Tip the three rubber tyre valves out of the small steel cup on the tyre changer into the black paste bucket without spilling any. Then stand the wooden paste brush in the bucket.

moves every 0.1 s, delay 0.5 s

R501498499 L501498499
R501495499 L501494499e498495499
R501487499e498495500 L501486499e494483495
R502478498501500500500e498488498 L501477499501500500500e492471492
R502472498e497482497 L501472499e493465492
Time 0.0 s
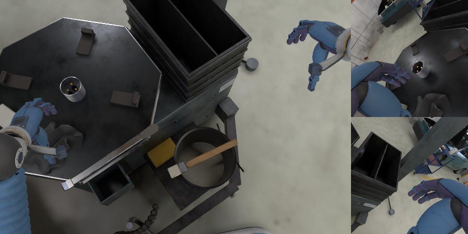C570 R583653343500600500482500598116t515473639i523611642m506611642r489611637e708625303 L422676301500600500518500402116t515527639i523389642m506389642r489388637e417701185

R501472499e497480497 L501472498e494465493
R501476500e497480498 L501475499e496468494
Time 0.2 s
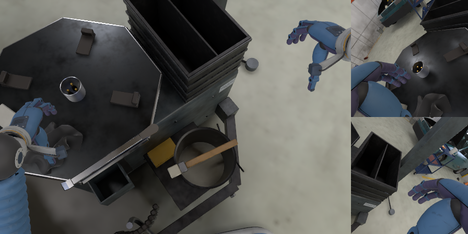C570 R583653343500600500482500598116t515473639i523611642m506611642r489611637e708625304 L422676301500600500518500402116t515527639i523389642m506389642r489389637e417701185

R501478500e498481497 L501477500e496470495
R501480500e498482498 L501479500e497472495
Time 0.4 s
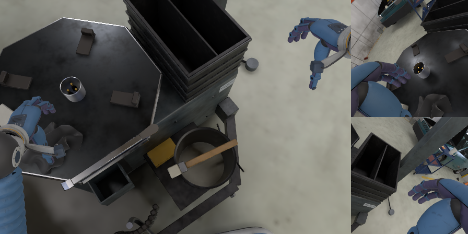C570 R582649343500600500482500598116t515473639i523611642m506611642r489611637e708624303 L422673302500600500518500402116t515527639i523389642m506389642r489388637e415698184

R501481499e498483498 L501480499e497473494
R501482499e498484498 L501482499e497472493
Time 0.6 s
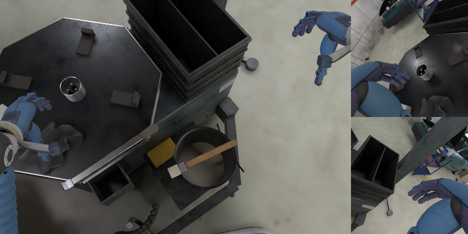C570 R583643343500600501482499598116t515473639i523611642m506611642r489611637e708619303 L422666301500600501518501402116t515527639i523389642m506389642r489388637e413690182

R501488500e499487498 L502487499e497474492
Le498484494
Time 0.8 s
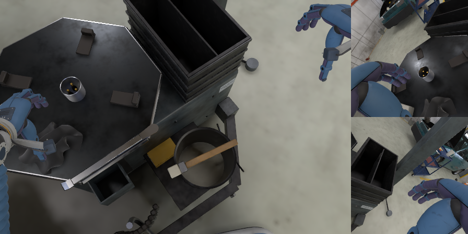C570 R583638343500600501482500598116t515473639i523611642m506611642r489611637e707615302 L422661301500600500518500402116t515527639i523389642m506389642r489388637e412682180

R501500499499500500500 L501500499
hold
